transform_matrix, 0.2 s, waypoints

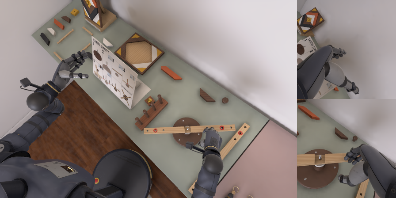R 478 -502 127, 6 24 -97, 98 -17 2, 45, tips 15 17 124, 21 77 125, 4 76 125, -13 77 122, -28 79 110. L 535 31 491, 59 -80 -9, -80 -60 3, 96, tips 15 12 123, 21 -106 124, 4 -106 125, -13 -107 122, -28 -104 102. Base. Camera 320 -431 1014, 28 28 -92, 36 -92 -17
right matrix: 0.162 0.985 0.059 0.478 0.955 -0.172 0.241 -0.502 0.248 0.017 -0.969 0.127; gripper: 0.045; thumb: 0.015 0.017 0.124; index: 0.021 0.077 0.125; middle: 0.004 0.076 0.125; ring: -0.013 0.077 0.122; little: -0.028 0.079 0.110
left matrix: 0.082 -0.803 0.591 0.535 -0.056 -0.595 -0.801 0.031 0.995 0.033 -0.094 0.491; gripper: 0.096; thumb: 0.015 0.012 0.123; index: 0.021 -0.106 0.124; middle: 0.004 -0.106 0.125; ring: -0.013 -0.107 0.122; little: -0.028 -0.104 0.102
base: 0.000 0.000 0.000

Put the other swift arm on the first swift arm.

right matrix: 0.313 0.946 0.087 0.469 0.917 -0.324 0.232 -0.511 0.247 0.008 -0.969 0.122; middle: 0.004 0.077 0.125
left matrix: 0.084 -0.802 0.591 0.535 -0.056 -0.596 -0.801 0.031 0.995 0.035 -0.095 0.491
